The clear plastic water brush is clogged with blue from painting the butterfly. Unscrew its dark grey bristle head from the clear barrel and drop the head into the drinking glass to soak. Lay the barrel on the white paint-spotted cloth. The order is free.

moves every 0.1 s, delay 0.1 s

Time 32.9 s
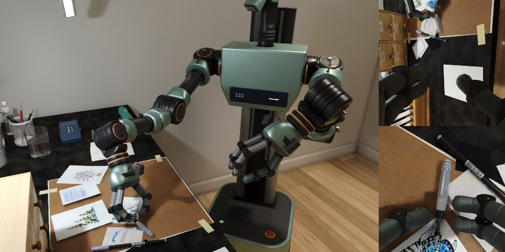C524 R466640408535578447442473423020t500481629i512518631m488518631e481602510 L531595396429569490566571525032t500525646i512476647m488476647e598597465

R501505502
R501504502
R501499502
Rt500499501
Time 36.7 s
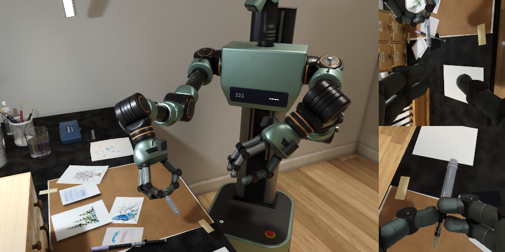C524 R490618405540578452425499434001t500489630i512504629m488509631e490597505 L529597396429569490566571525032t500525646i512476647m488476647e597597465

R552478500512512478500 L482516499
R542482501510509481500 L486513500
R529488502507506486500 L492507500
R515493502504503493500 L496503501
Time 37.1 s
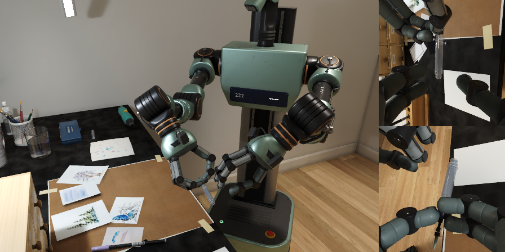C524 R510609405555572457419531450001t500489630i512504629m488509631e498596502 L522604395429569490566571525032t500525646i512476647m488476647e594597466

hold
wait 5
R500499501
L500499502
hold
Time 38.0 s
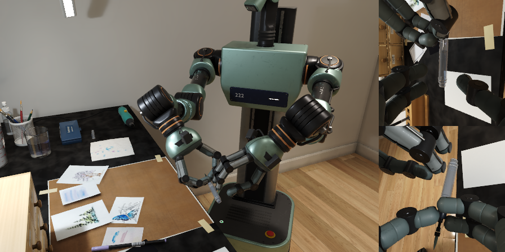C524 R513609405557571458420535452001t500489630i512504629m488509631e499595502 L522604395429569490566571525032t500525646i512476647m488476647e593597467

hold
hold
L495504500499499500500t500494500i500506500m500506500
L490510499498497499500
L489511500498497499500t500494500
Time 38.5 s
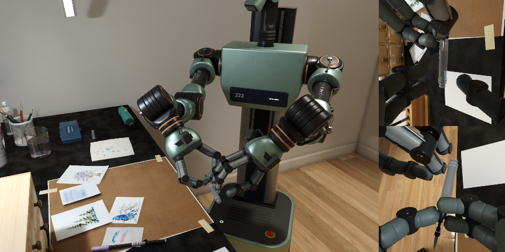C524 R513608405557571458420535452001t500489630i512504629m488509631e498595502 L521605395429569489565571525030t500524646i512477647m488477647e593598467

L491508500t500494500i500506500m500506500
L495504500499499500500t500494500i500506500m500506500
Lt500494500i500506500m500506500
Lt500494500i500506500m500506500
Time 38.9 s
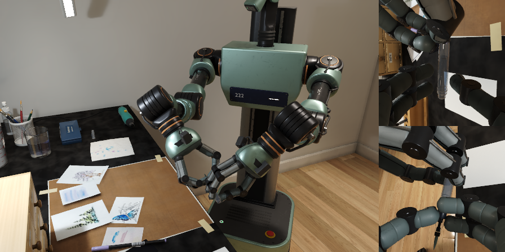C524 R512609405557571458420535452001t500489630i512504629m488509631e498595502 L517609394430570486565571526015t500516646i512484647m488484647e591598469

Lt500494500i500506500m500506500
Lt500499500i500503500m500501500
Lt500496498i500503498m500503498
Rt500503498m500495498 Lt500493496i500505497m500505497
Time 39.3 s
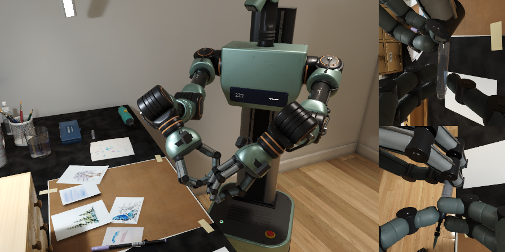C524 R512609405557571458420535452001t500489630i512504629m488509631e499595502 L517609394430570485565571526008t500513647i512488648m488488648e590599469

Rt500501499m500498499
Rt500499500i500501500m500501500 Lt500493497i500506498m500506498
Rt500498500i500503500m500502500
Rt500496500i500504500m500504500
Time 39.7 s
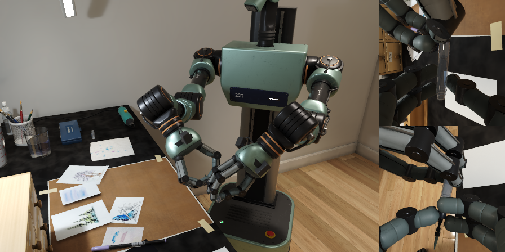C524 R513608405557571458420535452001t500488630i512504629m488509631e499595502 L517609394430570485565571526007t500512645i512488647m488488647e590599469

Rt500494500i500508500m500506500
Rt500494500i500512501m500508500
Rm500506499
Rt500498499
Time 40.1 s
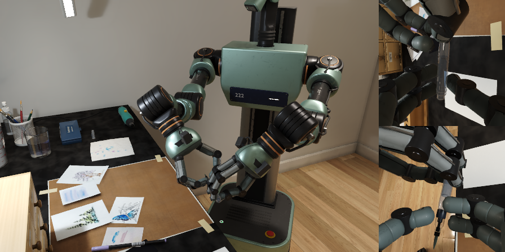C524 R513609405557571458420535452013t500483630i512511630m488515631e499595502 L517609394430570485565571526007t500512645i512488647m488488647e591599469

hold
hold
hold
L501499502502499500500
L504504503512492502500
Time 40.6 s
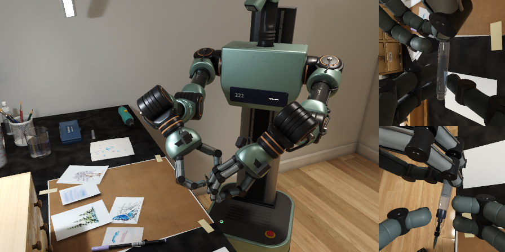C524 R512609405557571458420535452020t500481629i512518631m488518630e499595502 L517609394430570485565571526007t500512646i512488647m488488647e591599469

L507509505523485505500
L509514509533478508500
R500500501502503498500 L509515512538474509500
R500500501511514491500 L507513514536476508500
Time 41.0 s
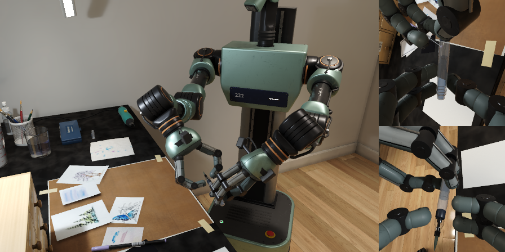C524 R513609405557571458420536452020t500481629i512518631m488518630e498595502 L519614397426567494547558566007t500512646i512488647m488488647e594604469

R499500501520526484500 L504508513529481506500
R499499501525531481500 L502504508517489503500
R498500501527533480500 L501501504
R499500501526533480500
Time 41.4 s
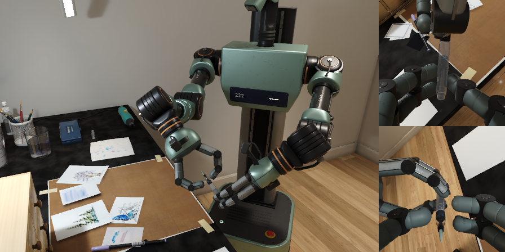C524 R512609404557571458420559490020t500481629i512518631m488518630e498595502 L521617401422563499525534591007t500512646i512488647m488488647e596608470

R499501502525533480500
R499501503526533480500
R499501503526533480500
R500501503526533480500
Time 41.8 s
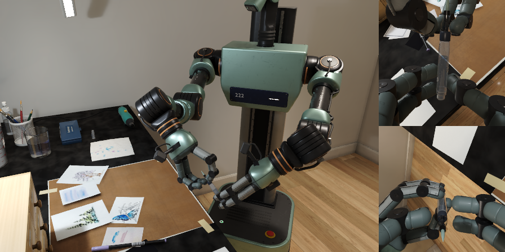C524 R511610405557570458450571550020t500481629i512518631m488518630e498595502 L521617401422563499525533591007t500512646i512488647m488488647e596608470

R501501503524530482500
R501500502516519488500
hold
hold
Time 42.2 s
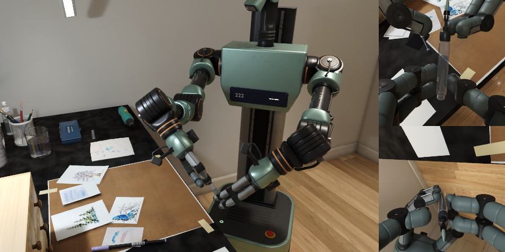C524 R511610405557571458494554584020t500481629i512518631m488518630e498596502 L521617401422563499525533591007t500512646i512488647m488488647e596608470

R500499502500500500500
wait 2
Rt500505500i500496500m500496500
R501498502t500506500i500495500m500495500
hold
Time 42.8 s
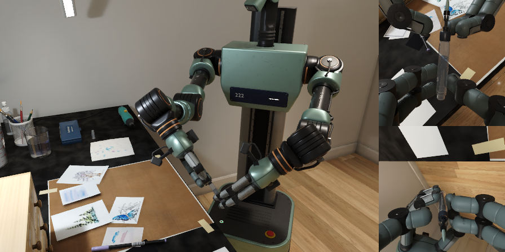C524 R511610405557571458495554584017t500483629i512516631m488517630e498596502 L521617401422563499525533591007t500512645i512488647m488488647e596608470

Rt500504500i500495500m500495500
Ri500495500m500495500
Rt500502500i500495500m500495500
Rt500503500i500495500m500495500
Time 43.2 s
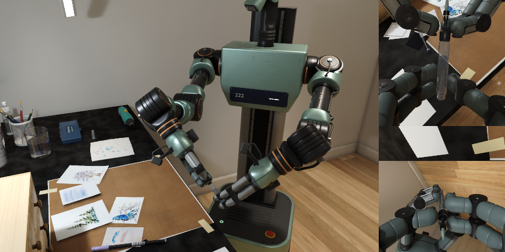C524 R511610405557571458494554584006t500488629i512510631m488511631e498596502 L521617401422563499525533591007t500512645i512488647m488488647e596608470

Rt500504500i500495500m500499500
Rt500501499i500498499m500498499
Rt500507495i500495496m500493495
Rt500511491i500492493m500487492
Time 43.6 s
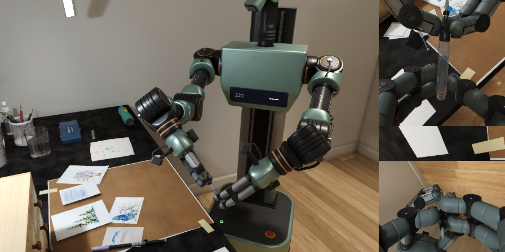C524 R511610405557571458494554584002t500489630i512506630m488510631e498596502 L521617401422563499525533591007t500512645i512488647m488488647e596608470

Rt500513490i500491493m500486491
Rt500514490i500492496m500484491
Rt500515490
Rm500483491
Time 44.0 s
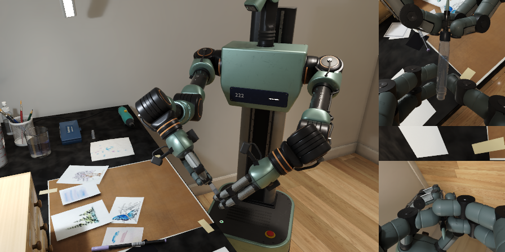C524 R511610405557571458494554584000t500490629i512500626m488511631e498596502 L521617401422563499525533591007t500512645i512488647m488488647e596608470

Ri500495498m500482490
Rt500515489i500494497
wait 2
Lt500490496i500509496m500508497
Lt500484493i500513494m500513495
Rm500481489 Lt500483493i500514494m500514495
hold
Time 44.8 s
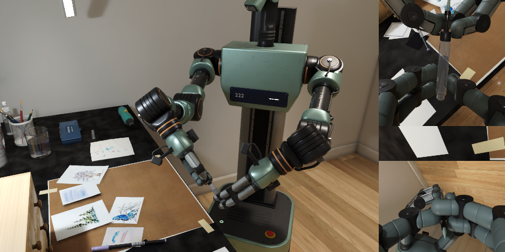C524 R511610405557571458494554584000t500491629i512498627m488511632e498596502 L521617401422563499525533591006t500512645i512489647m488488647e596608470

hold
R501499501493493505500 Lm500514494
R501498500487484510500
R501498500482477514500
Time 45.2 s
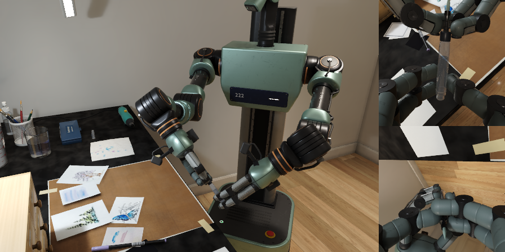C524 R511610405557571458490557581000t500491629i512498627m488511632e498597502 L521617401422563499525533591005t500511646i512489646m488489647e596608470

R501497500478473517500
R502498500474468520500
R502497500473467520500
R502498501482478513500
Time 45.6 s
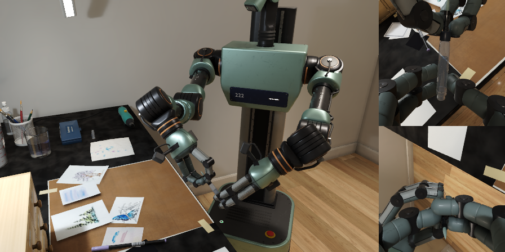C524 R512610405557571458448570548000t500491629i512498627m488511632e498595502 L521617401422563499525533591005t500512646i512489646m488489647e596608470

R501498501493492505500
R501499501
hold
R501499501500500500500
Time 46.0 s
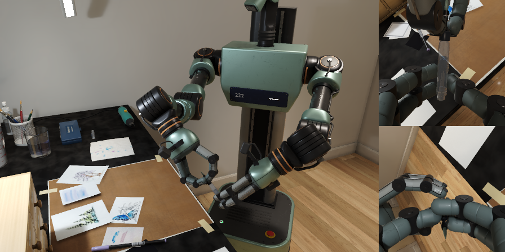C524 R512609405557571458432569525000t500491629i512498627m488511632e498595502 L521617401422563499525533591005t500512646i512489646m488489647e596608470

R501499501496495503500t500514490i500496497m500483491 Lt500485493i500512495m500511496
R502498501485481511500t500512492i500498499m500485493 Lt500487494i500510496m500509496
R503498502475468519500t500510494i500499500m500487494 Lt500488495i500509497m500508497
R503497502470463523500t500508495i500500501m500488495 Lt500489495
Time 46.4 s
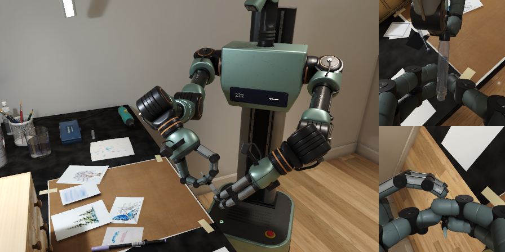C524 R512609405557571458425566510000t500491630i512499627m488511632e498595502 L521617401422563499525533591005t500512646i512489647m488489647e596608470

R503498502470463523500t500507495i500501500m500489495 Lt500490496i500508497
R503499503470463523500i500501500 Lm500507498
R503499503469461523500t500506496m500490496 Lt500491496
R503499503470461523500i500501501
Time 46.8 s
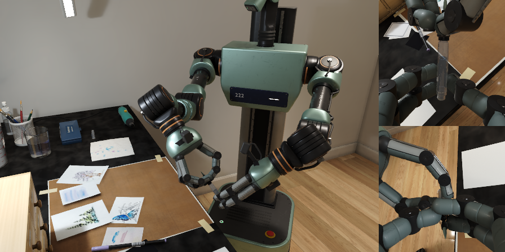C524 R513608405556571457422528443000t500491630i512500628m488511632e499596502 L521617401422563499525533591006t500512646i512489647m488489647e596608470

R503499504470462523500m500491496
R503500504469462524500 Li500508497
R501501504470462523500t500506496
R501501504470461523500
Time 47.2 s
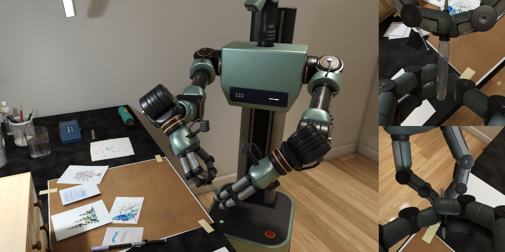C524 R514608406557571457466473410000t500491630i512500628m488511633e499598502 L521617401422563499525533591006t500512646i512489647m488489647e596608470

R500501503470462523500
R500501503469462524500 Li500507497
R500502503470463523500
R500502503470462524500
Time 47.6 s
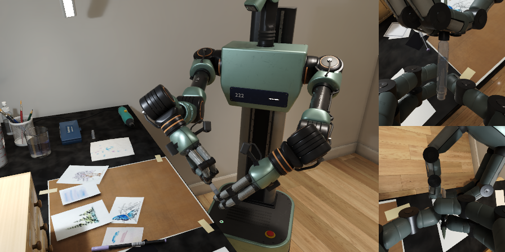C524 R514609407557571457530434431000t500491630i512500628m488511633e499599503 L521617401422563499525533591006t500512646i512489647m488489647e596608470

R499501502470462523500
R499501501470461523500
R498501501470462523500
R498501501469462524500
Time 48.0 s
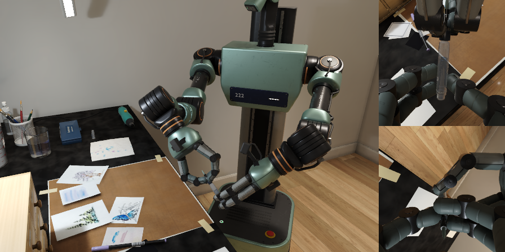C524 R513610407557570458576435494000t500491630i512501628m488511633e499600503 L521617401422563499525533591006t500512646i512489647m488489647e596608470

R498501500469462524500
R498500499470462524500
R499500499470463523500
R499499499470462523500
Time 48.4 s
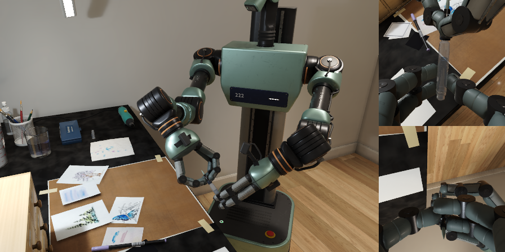C524 R512610407557571458575476561000t500491630i512501628m488511633e498599503 L521617401422563499525533591006t500512646i512489647m488488647e596608470

R499499499473466521500
R500499500484481512500
hold
hold
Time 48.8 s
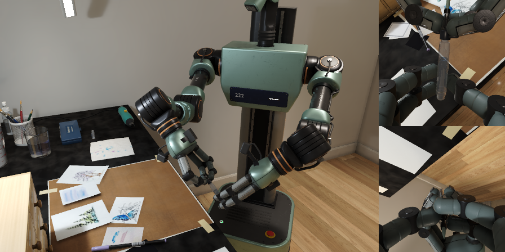C524 R511610406557570458541520589000t500491630i512501628m488511633e498598503 L521617401422563499525533591006t500512646i512489647m488488647e596608470

Rt500505497m500492496
Rt500502498m500496498 Lt500493497i500506498m500506497
Rt500499500m500501500
Rt500498500i500502500m500502500 Lt500494498i500505499m500506498
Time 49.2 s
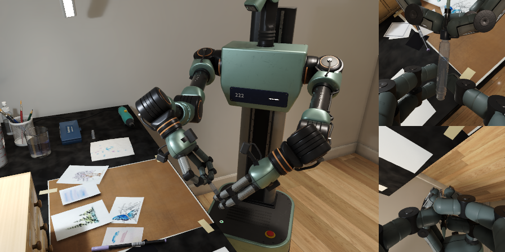C524 R511610406557570458541520589000t500490630i512501628m488511633e498598503 L521617401422563499525533591006t500512646i512489647m488488647e596608470

Rt500497500i500504500m500504500
Rt500496500i500505500m500505500 Lm500505498
Rt500491500i500513501m500508499 Li500505498
Rt500493500i500513502m500504499
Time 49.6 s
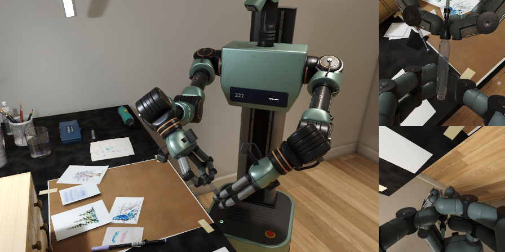C524 R511610406557570458541520589004t500488630i512503628m488514633e498598503 L521617401422563499525533591007t500512646i512488647m488488647e596608470

Rt500496500m500502499
hold
Rm500499499
hold
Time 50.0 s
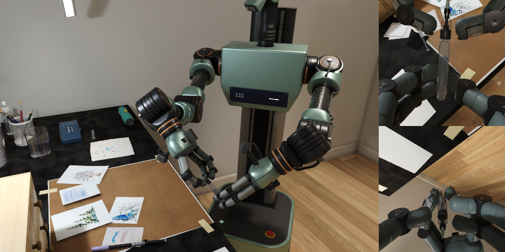C524 R511610406557570458541520589018t500481630i512515630m488518632e498598503 L521617401422563499525533591007t500512646i512489647m488488647e596608470

hold
R501499502509511493500i500501501
R501499503522527484500
R502499503530537478500
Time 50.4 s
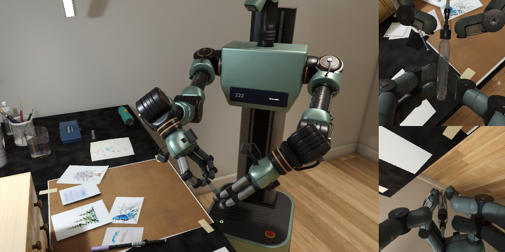C524 R511610406557570458547514587018t500481630i512516630m488517631e498598503 L521617401422563499525533591007t500512646i512489647m488488647e596608470

R503499503531540476500
R503498503531540475500
R503498503532540475500
R503497503532540475500
